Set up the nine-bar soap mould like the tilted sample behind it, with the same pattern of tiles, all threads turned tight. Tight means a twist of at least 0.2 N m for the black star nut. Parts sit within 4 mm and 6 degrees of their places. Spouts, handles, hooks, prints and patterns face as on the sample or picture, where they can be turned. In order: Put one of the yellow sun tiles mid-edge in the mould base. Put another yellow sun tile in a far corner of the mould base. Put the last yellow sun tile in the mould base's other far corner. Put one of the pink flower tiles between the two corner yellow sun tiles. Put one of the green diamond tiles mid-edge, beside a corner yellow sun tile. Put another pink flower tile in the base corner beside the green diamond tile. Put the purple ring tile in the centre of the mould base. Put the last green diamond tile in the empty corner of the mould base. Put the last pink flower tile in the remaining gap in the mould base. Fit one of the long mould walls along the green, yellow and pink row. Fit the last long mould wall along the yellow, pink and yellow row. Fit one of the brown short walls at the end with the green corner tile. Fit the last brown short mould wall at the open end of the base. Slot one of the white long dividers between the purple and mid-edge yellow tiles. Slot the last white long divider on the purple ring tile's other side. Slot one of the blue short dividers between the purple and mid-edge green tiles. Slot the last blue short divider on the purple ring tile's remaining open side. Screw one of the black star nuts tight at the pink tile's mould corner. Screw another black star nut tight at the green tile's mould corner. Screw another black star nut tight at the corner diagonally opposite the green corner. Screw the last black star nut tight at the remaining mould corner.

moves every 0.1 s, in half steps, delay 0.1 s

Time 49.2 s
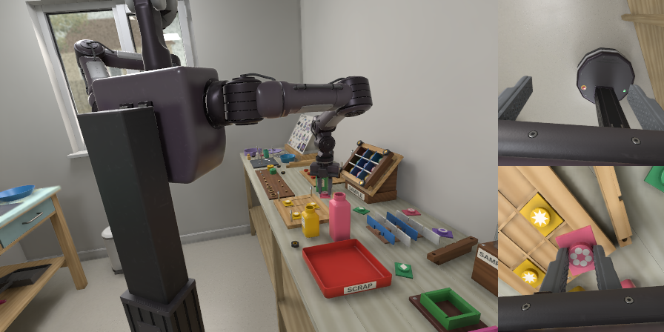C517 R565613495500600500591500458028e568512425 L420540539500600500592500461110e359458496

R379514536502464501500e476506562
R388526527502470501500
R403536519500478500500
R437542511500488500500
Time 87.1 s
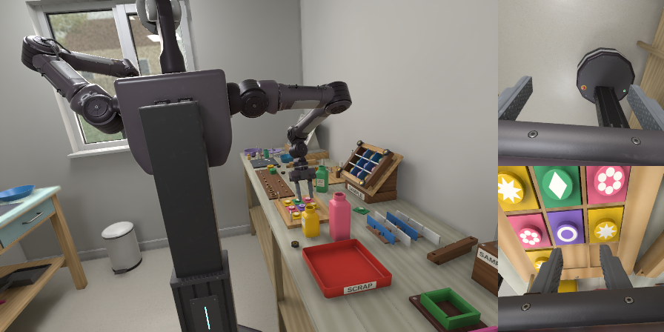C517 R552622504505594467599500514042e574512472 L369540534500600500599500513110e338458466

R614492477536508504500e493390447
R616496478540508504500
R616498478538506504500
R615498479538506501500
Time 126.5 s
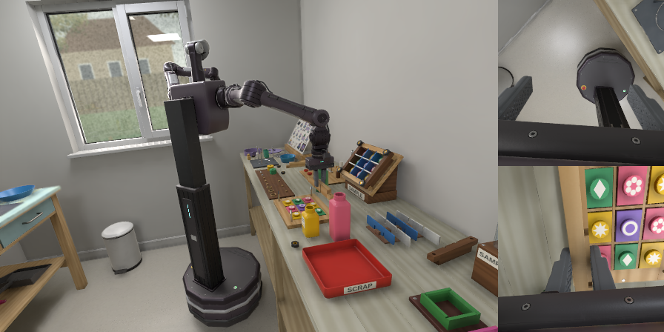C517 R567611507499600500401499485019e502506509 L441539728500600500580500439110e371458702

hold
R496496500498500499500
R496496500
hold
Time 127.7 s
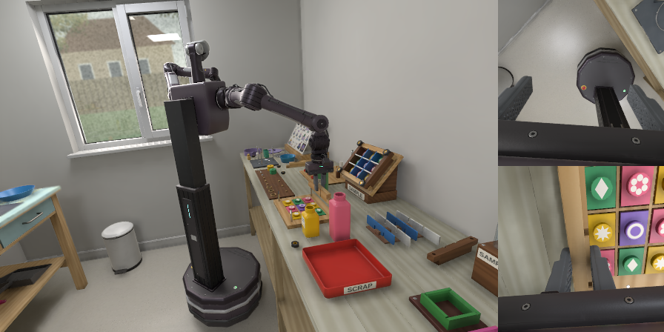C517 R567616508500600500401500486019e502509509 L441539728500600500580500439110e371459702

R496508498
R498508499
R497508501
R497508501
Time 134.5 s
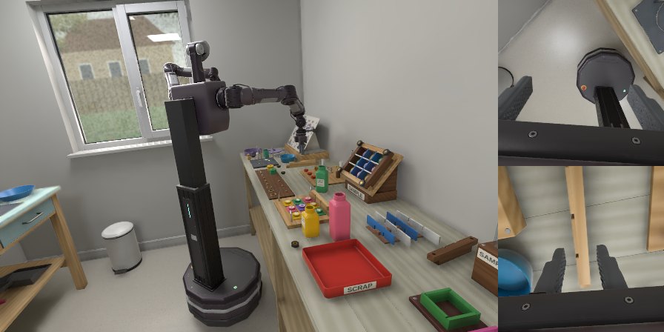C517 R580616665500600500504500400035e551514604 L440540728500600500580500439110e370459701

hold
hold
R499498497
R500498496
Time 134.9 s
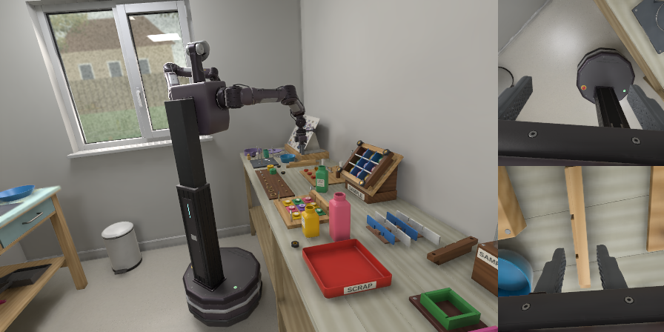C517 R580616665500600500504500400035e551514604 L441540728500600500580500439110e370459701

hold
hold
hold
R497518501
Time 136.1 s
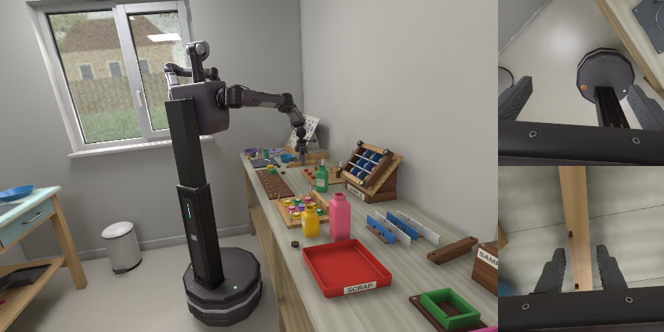C517 R580633665500600500505500400035e548524610 L441540728500600500580500439110e370459701

hold
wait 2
R499498497500500500474
hold
hold
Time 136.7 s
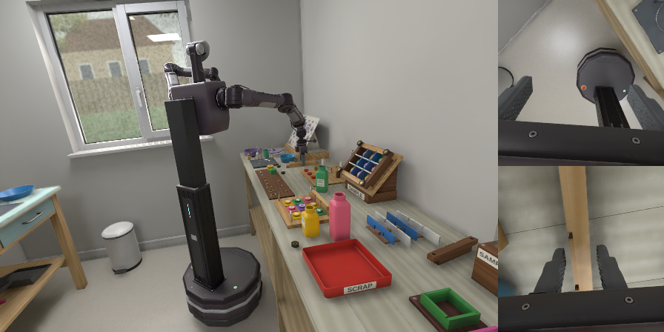C517 R580633665500600500505500400035e548524610 L441540728500600500580500439110e370459701

hold
R496498498
hold
hold
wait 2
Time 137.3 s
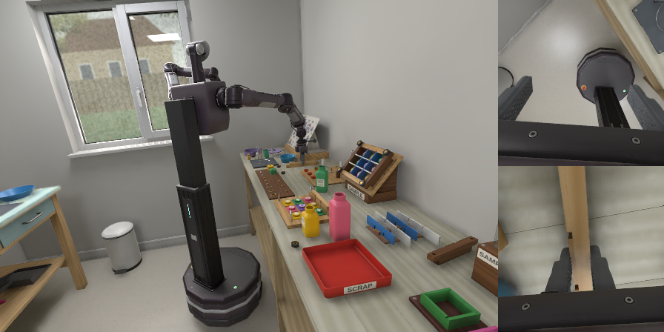C517 R580633665500600500505500400019e548524610 L440540728500600500580500439110e370459701

hold
R496498498e496496509
hold
hold
R497498496
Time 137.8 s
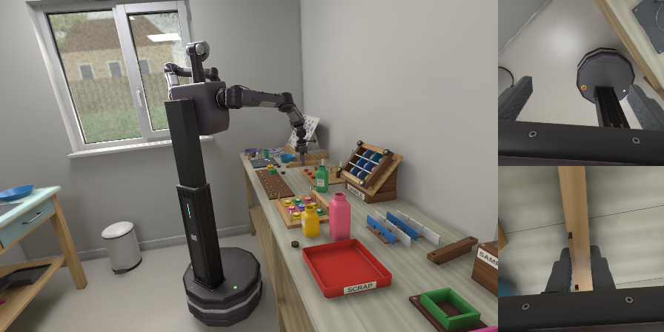C517 R580633666500600500505500400019e548524610 L440540728500600500580500439110e370459701

hold
R497494496
R497476496
R496450496
R487424480502504501500
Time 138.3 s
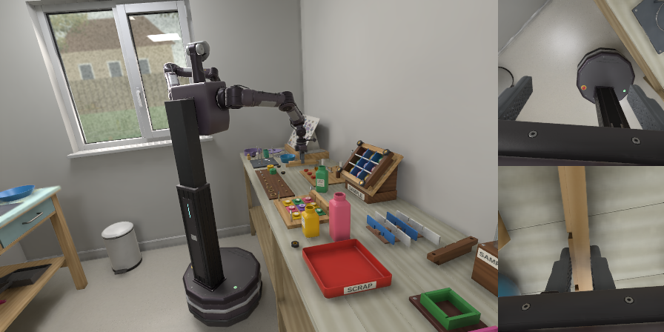C517 R580630665500600500505500400019e548522609 L441540728500600500580500439110e370459701

R473410460500508500500
R457420429500514500500
R441444408500518500500
R435468394499524502500e507484387
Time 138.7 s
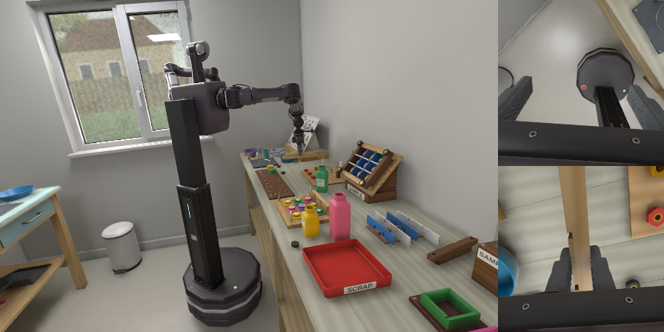C517 R573613654500600501497501400019e554512593 L440540728500600500580500439110e370459701

R435486389499528502500e498490392
R436496386499530502500
R439500385499530502500
R442500384500532500500
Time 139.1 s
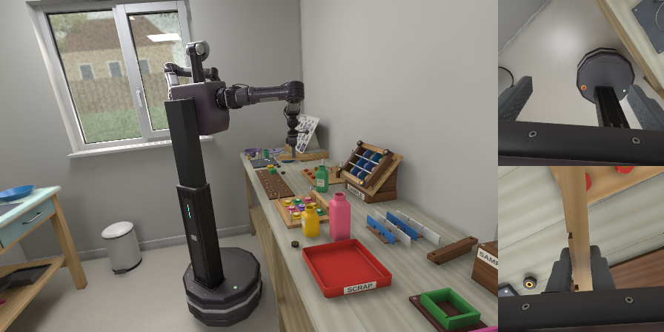C517 R559610630500600501476501403019e554510566 L441540728500600500580500439110e370459701

R444498385500534500500
R446498384499536502500
R450498381499536502500
R453500380498536499500
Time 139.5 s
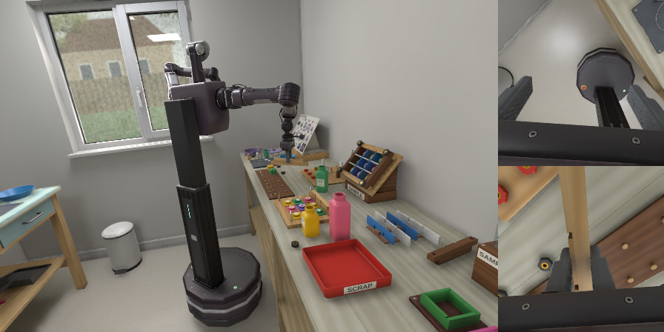C517 R548610605500600501451501413019e543511540 L441539728500600500580500439110e370459701

R455500379498536499500e394500398
R458498378499538502500e377502407
R460498379500538500500e366490420
R463498377500536500500e361478437
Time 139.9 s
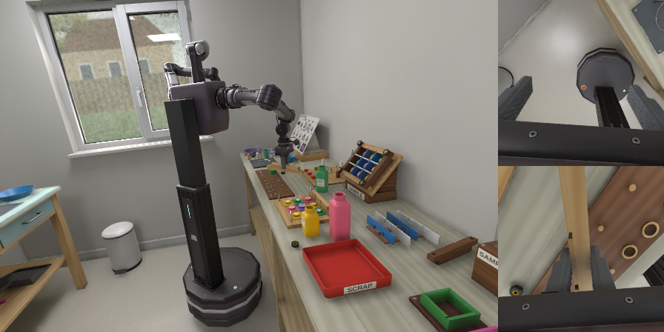C517 R539610578500600501429500430019e519511517 L441539728500600500580500439110e371459702

R466498376500536500500
R469500375500536500500e395434481
R473500375498534499500e430404501
R478498375498532499500e461394516
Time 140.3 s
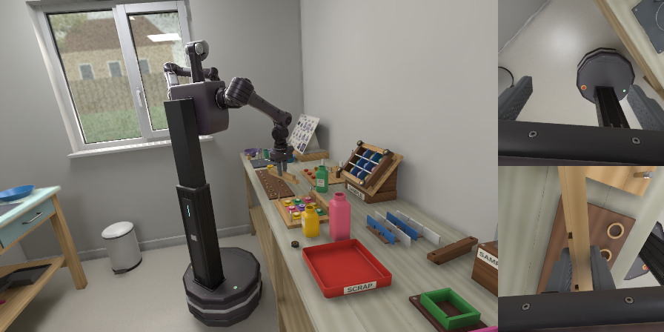C517 R532611551500600501413500452019e490502507 L440539728500600500580500439110e371459702

R480498374500532500500e485400526
R483498373500530500500e505410530
R485498374498526499500e527428531
R486502379498522499500e542452528
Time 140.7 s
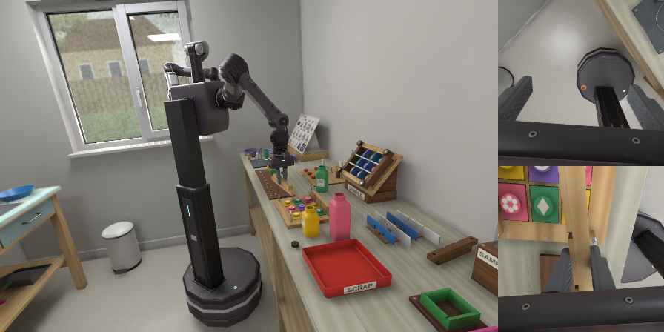C517 R528611523500600500404500473019e486481512 L441540728500600500580500439110e371459702

R491506393500520500500e546472521
R495510421500514500500e543492512
R495512451500508500500e535502506
R497508479e521504504
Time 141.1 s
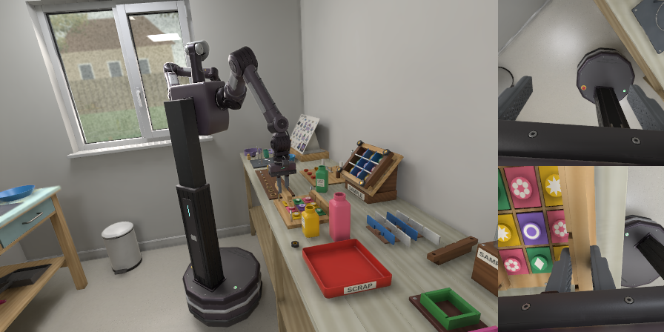C517 R527613503500600500401500486019e495474516 L441539728500600500580500439110e371459702

Re506500501
hold
hold
hold
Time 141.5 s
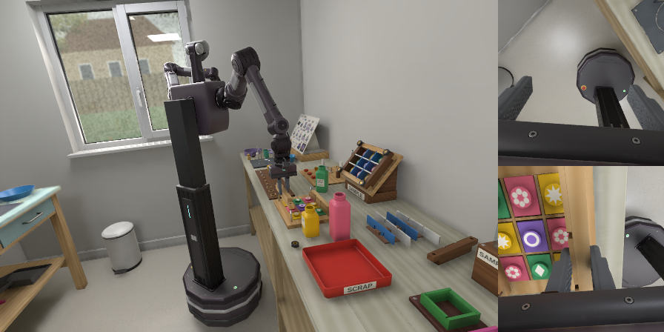C517 R527613501500600500401500486019e498475517 L441539728500600500580500439110e371459702

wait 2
R497500501
hold
R497498501
hold
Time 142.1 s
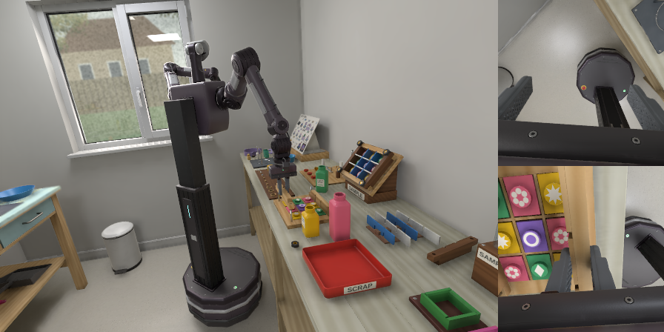C517 R527614502500600500401500486019e498475517 L441539728500600500580500439110e371459702

hold
hold
R496502498e512500504
R496506498e517498506
R497508501e520502505
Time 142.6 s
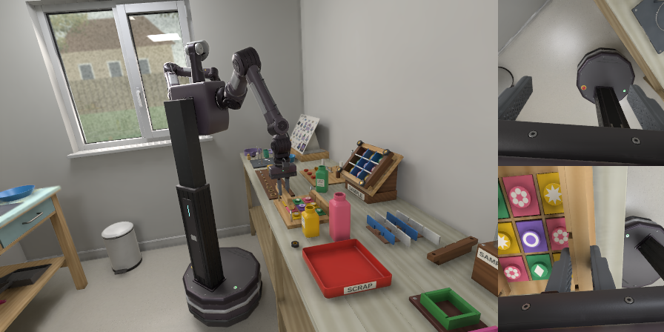C517 R526614501500600500401500486019e499475517 L441539728500600500580500439110e371459702

R497508501e516504504
R498508499
R498510499
R497510501
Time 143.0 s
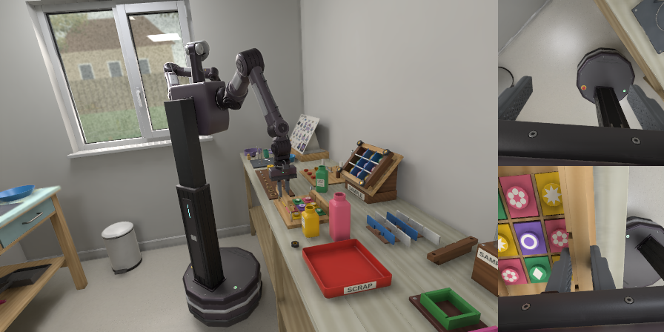C517 R526616502500600500401500486019e502476518 L441539728500600500580500439110e371459702

R496508500
R496508498
R498508499
R497508501
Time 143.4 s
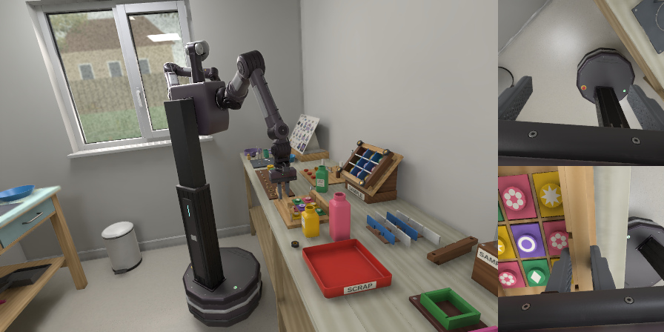C517 R526619502500600500401500486019e503478517 L441539728500600500580500439110e371459702

R497510501
R498510499
R498508499
R496508498
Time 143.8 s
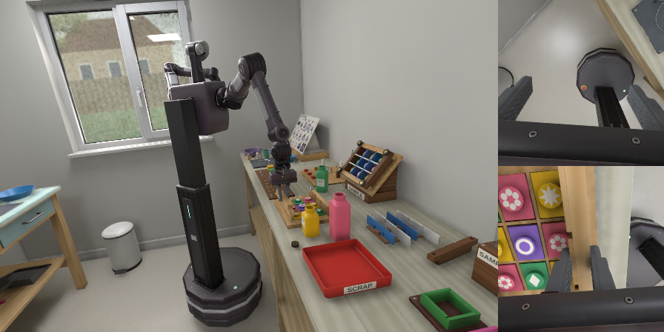C517 R527621502500600500401500486019e504480516 L441539728500600500580500439110e371459702

R496508498
R497510501
R497510501
R498508499
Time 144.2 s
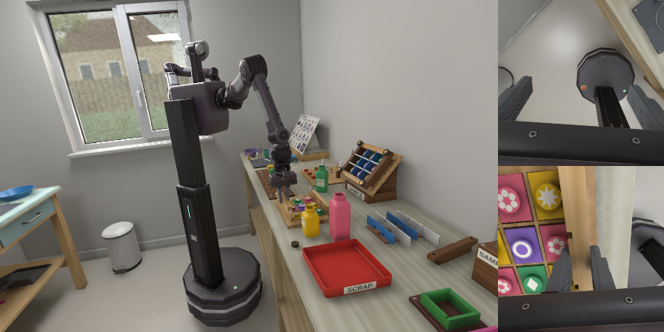C517 R526623502500600500401500486019e505482516 L441540728500600500580500439110e371459702

R498508499
R497508501
R496508500
R496510498
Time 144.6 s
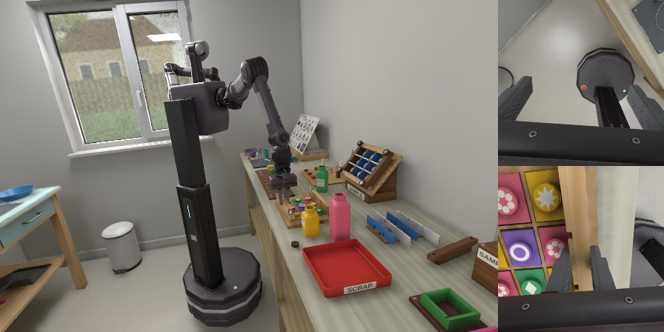C517 R526626502500600500401500486019e506484516 L441539728500600500580500439110e371459702

R496510498
R496508500
R496508500
R496510500
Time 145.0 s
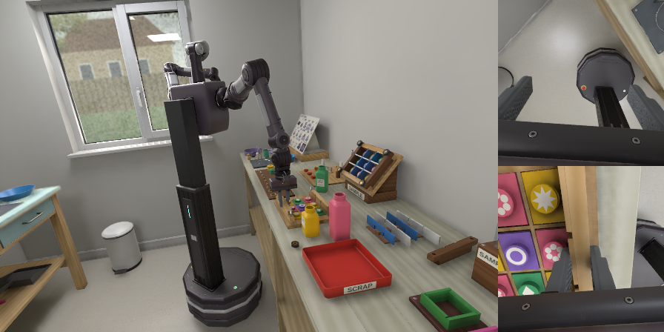C517 R526628502500600500401500486019e507486515 L441539728500600500580500439110e371459702

R496506498
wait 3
R497500501500500500516
hold
hold
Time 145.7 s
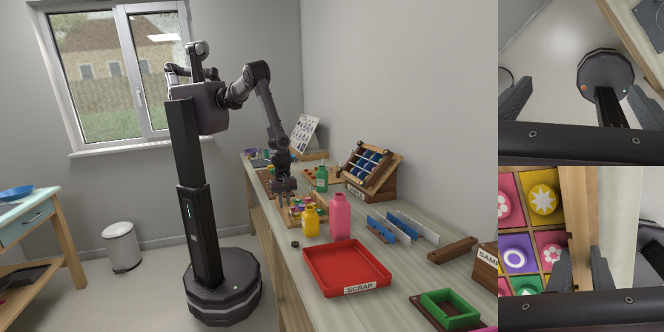C517 R526629502500600501401500486019e508487515 L441539728500600500580500439110e371459702

hold
hold
R498498499
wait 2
R498476499
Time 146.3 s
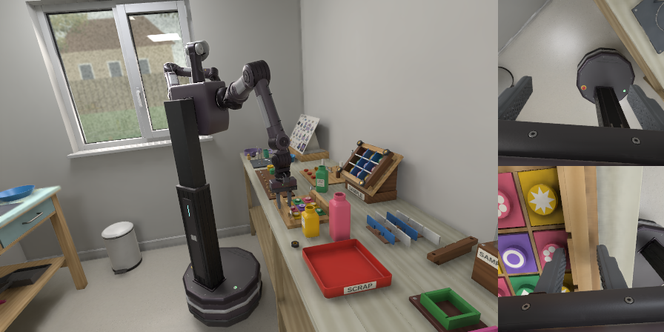C517 R526629502500600500401500486035e508487515 L441539728500600500580500439110e371459702

R497448501
R497418501
R503396508e472412533
R517390524e502406559
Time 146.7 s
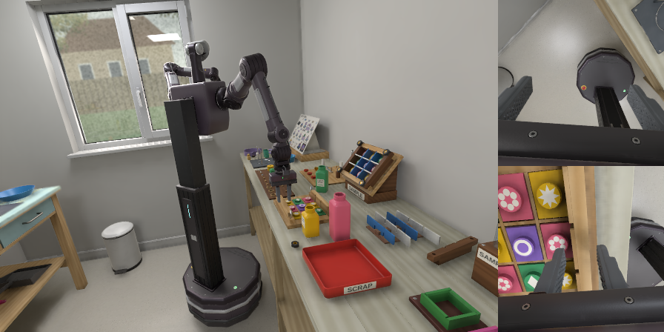C517 R526619502500600500401500486035e504478517 L441539728500600500580500439110e371459702

R534404544e530414575
R550444565e533450559
R557482573
R547504557
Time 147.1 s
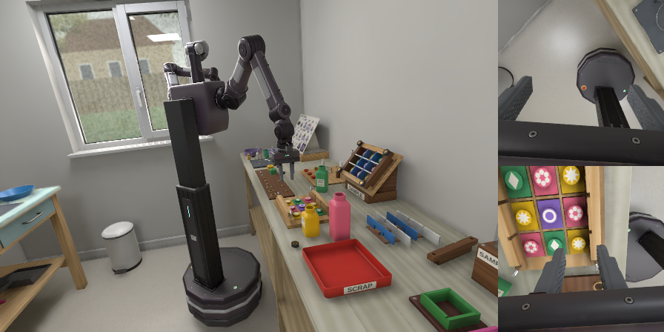C517 R533600511500600500401500486035e507461530 L440540728500600500580500439110e371459702

R530510535
R512508517
hold
hold
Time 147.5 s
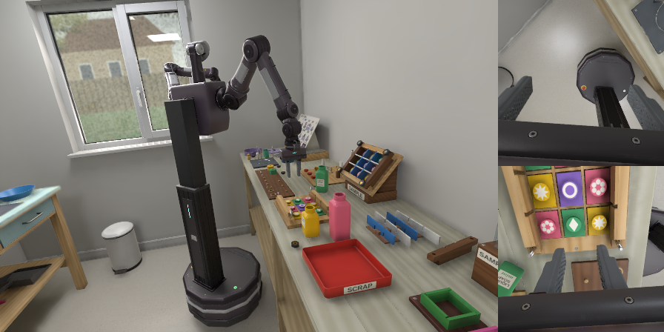C517 R541601520500600500401500486035e510462531 L441539728500600500580500439110e371459702

hold
B499499500
B495495498
B487485494
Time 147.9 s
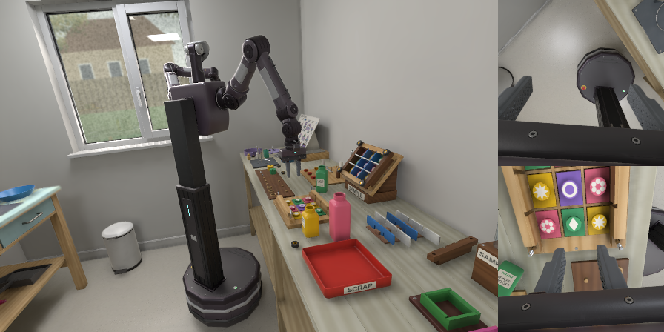C517 R541601520500600500401500486035e510462531 L441540728500600500580500439110e371459701

B477475490
B469466487
B463460484
B460456483
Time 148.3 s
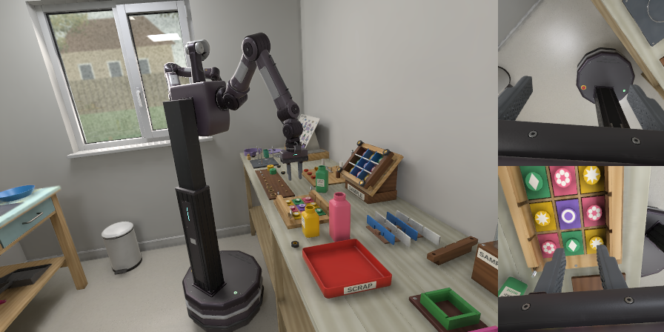C517 R541601505500600500401500489035e510462516 L446540716500600499578500437110e375459690

B459455483
B461458483
B466463485
B472470488
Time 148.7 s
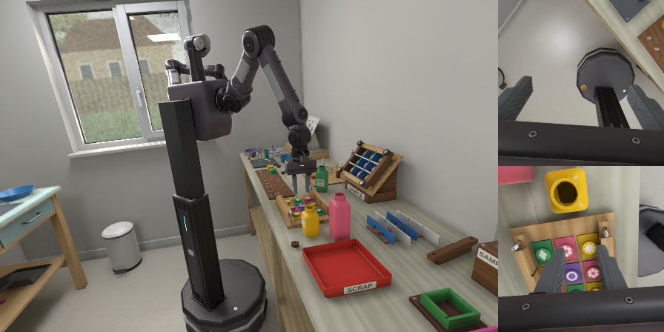C517 R540602471500600501400500494035e510462485 L457539686500600500574500433110e385459666

B480478491
B490488495
B496495498
R500496509498500499500 B493491496
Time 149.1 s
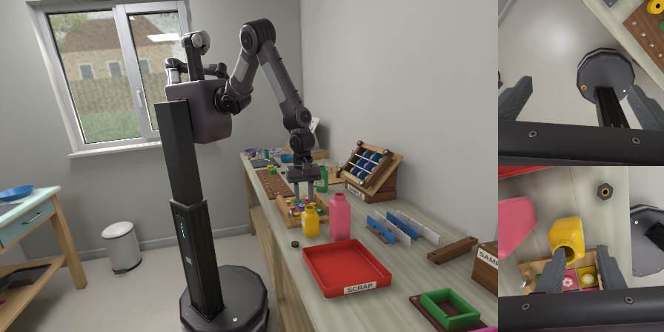C517 R539601454500600501400500497035e509462470 L461539671500600500573500431110e389459654

B485479492
B477467488
R501510476 B470458485
B465453483
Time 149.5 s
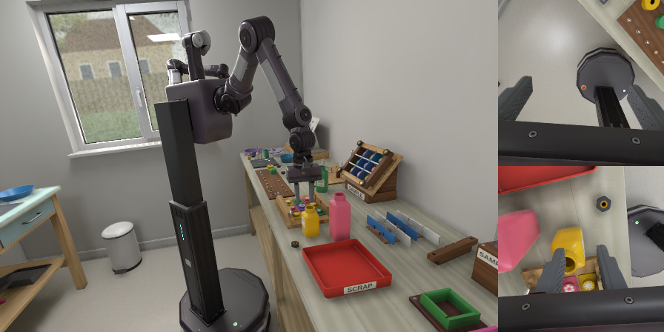C517 R538600446500600499400500499035e510462458 L465541666500600499571499430110e393459645

B463451482
B464452483
B468456484
B473463486
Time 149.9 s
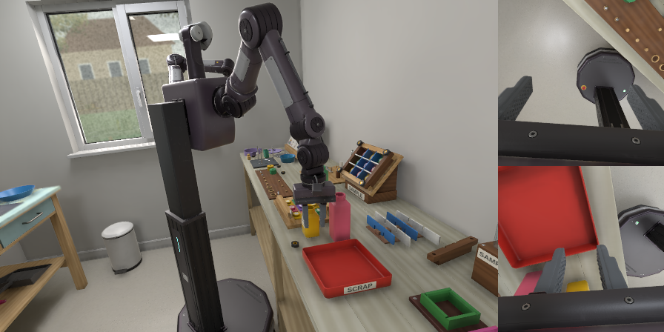C517 R537602410500600501400500505035e509462428 L477539633500600501567501426110e403459621

B479471489
B486481493
B494491497
B496493498
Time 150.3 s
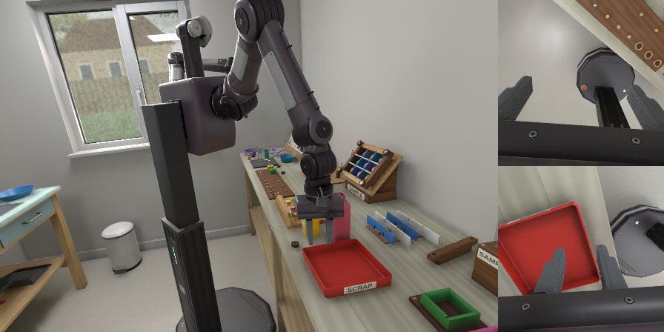C517 R536601391500600501400500508035e507462409 L482539616500600500565500424110e408459606

B492486495
B485474491
B479463487
B474454484
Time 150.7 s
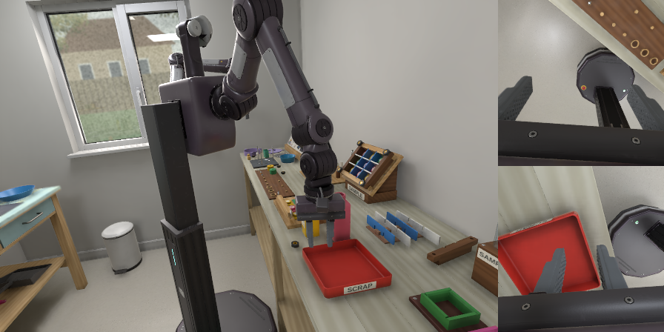C517 R535600386500600499400500509035e508462401 L485541612500600499564499423110e411459599

B471450483
B470449483
B471451483
B474455484
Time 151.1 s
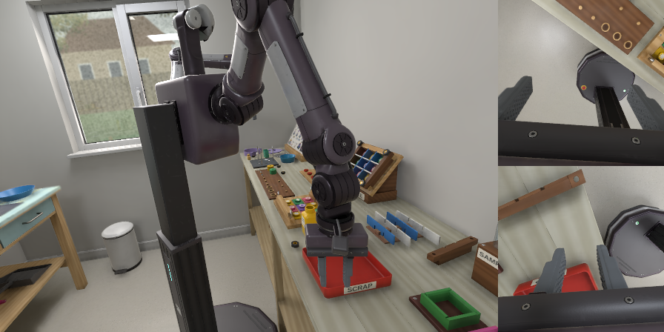C517 R534602353500600501401500514035e507462373 L495539580500600501559501420110e420459576

B478462487
B483471490
B490482493
B496493497
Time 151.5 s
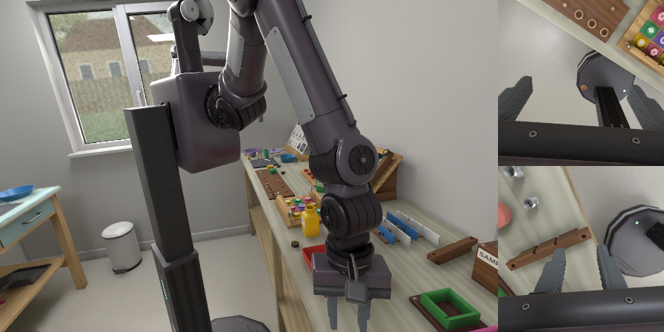C517 R531601330500600500402500519035e505462351 L502539560500600500556500417110e427459557

hold
hold
hold
hold
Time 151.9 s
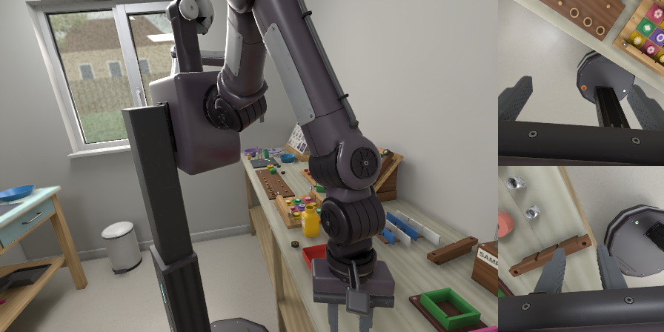C517 R530601329500600500402500519035e504462349 L503540559500600500556500417110e428459556

hold
hold
hold
hold
